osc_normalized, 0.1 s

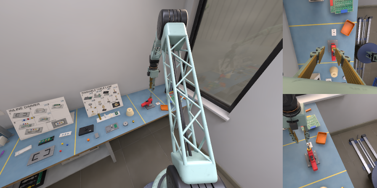R 837 -383 258, 0 0 -100, -98 20 0, 49. Camera 57 169 866, 71 -38 -59, -47 -88 0

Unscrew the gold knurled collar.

[-0.038, 0.035, -0.043, -0.001, -0.001, -0.096, 0.52]
